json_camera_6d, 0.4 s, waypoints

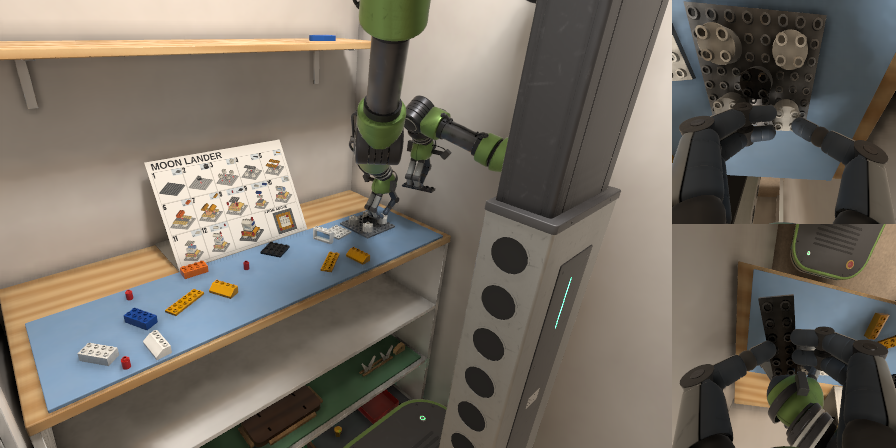R 247 -113 1277, -3 90 44, -54 35 -77, 14, tips 0 -17 130, 12 15 130, -12 15 130. L 149 -25 1379, -3 89 45, 76 -27 59, 14, tips 0 16 130, 12 -15 131, -12 -15 131. Base. Camera 626, 3 -90 -44
{"right": {"position": [0.247, -0.113, 1.277], "rotation": [0.843, 0.255, -0.474, -0.538, 0.354, -0.765], "gripper": 0.014, "thumb": [0.000, -0.017, 0.130], "index": [0.012, 0.015, 0.130], "middle": [-0.012, 0.015, 0.130]}, "left": {"position": [0.149, -0.025, 1.379], "rotation": [-0.646, -0.358, 0.674, 0.763, -0.273, 0.586], "gripper": 0.014, "thumb": [0.000, 0.016, 0.130], "index": [0.012, -0.015, 0.131], "middle": [-0.012, -0.015, 0.131]}, "base": [0.000, 0.000, 0.000]}

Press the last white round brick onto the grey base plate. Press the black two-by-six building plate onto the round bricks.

{"right": {"position": [0.247, -0.113, 1.277], "rotation": [0.843, 0.255, -0.474, -0.538, 0.354, -0.765], "gripper": 0.000, "thumb": [0.000, -0.011, 0.128], "index": [0.012, 0.010, 0.128], "middle": [-0.012, 0.011, 0.128]}, "left": {"position": [0.147, -0.023, 1.379], "rotation": [-0.646, -0.354, 0.676, 0.763, -0.265, 0.590], "gripper": 0.000, "thumb": [0.000, 0.009, 0.125], "index": [0.012, -0.011, 0.128], "middle": [-0.012, -0.011, 0.128]}, "base": [0.000, 0.000, 0.000]}
